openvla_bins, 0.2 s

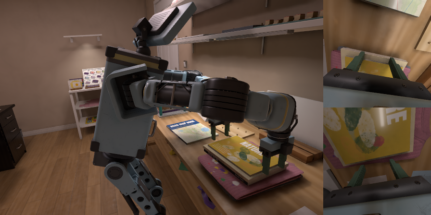R 409 219 672, 7 95 30, 92 -18 35, 70. L 297 142 932, 8 94 32, 92 -19 34, 70. Base. Camera 535, -7 -95 -31

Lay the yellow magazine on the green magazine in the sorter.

128 133 131 128 127 127 162 129 134 129 128 128 128 163 128 128 128
